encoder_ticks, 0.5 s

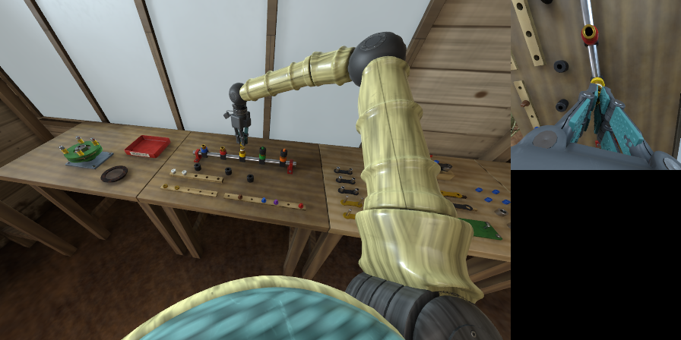R joints 120 33 43 84 121 67 2, 858 -258 154, -1 0 -100, 53 -85 -1, 7. Torso joints 662. Head -22 43. Camera 128 -32 665, 67 -28 -69, -38 -93 0
3414,2425,2540,3009,3419,2806,2071,7,662,1795,2540

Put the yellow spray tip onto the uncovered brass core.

3408,2425,2543,3006,3411,2802,2040,7,662,1795,2540
